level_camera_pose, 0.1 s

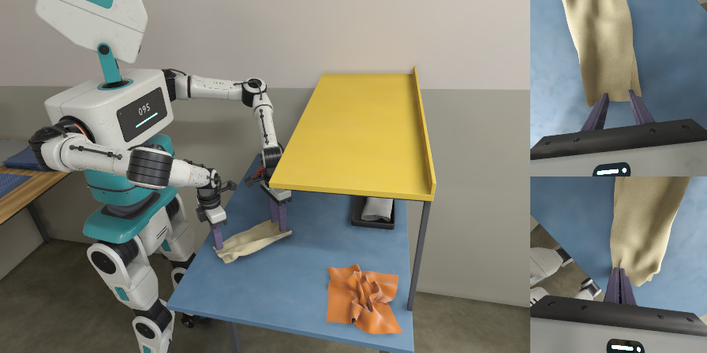R -225 826 945, 0 100 0, 48 0 -88, 2. L -25 821 1033, 1 100 0, -47 0 88, 46. Base. Camera 841, -4 52 85, 100 9 0
R444707486500600500548500412002 L494705508501600500453500588046 B500500500

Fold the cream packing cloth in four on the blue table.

R444708486500600500547500412000 L494707508500600500453500588046
